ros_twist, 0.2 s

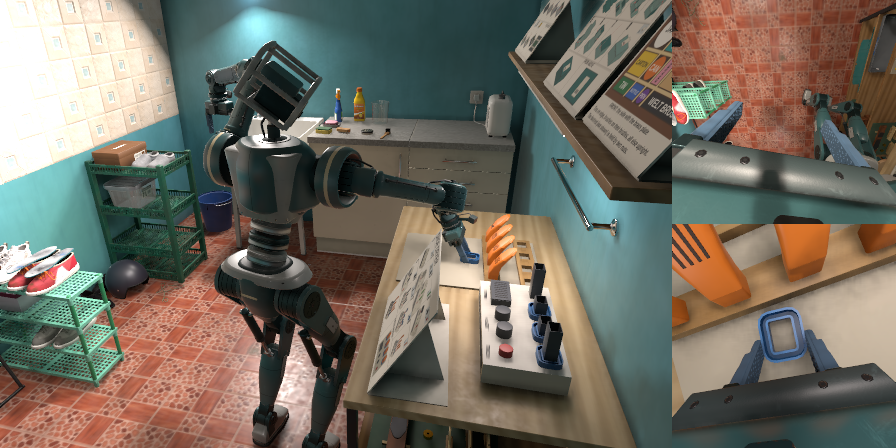R 451 -505 25, 8 -46 -89, -99 -16 0, 56. L 314 474 412, 0 0 -100, 0 -100 0, 110. Base. Camera -1076 -849 870, 78 46 -43, 49 -87 -3

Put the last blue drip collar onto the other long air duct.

right_twist: {linear: {x: 0.000, y: 0.000, z: 0.039}, angular: {x: 0.00, y: 0.00, z: 0.00}}
right_gripper: {position: 0.046}
left_twist: {linear: {x: 0.000, y: 0.000, z: 0.000}, angular: {x: 0.00, y: 0.00, z: 0.00}}
left_gripper: {position: 0.110}
cmd_vel: {linear: {x: 0.000, y: 0.000}, angular: {z: 0.00}}
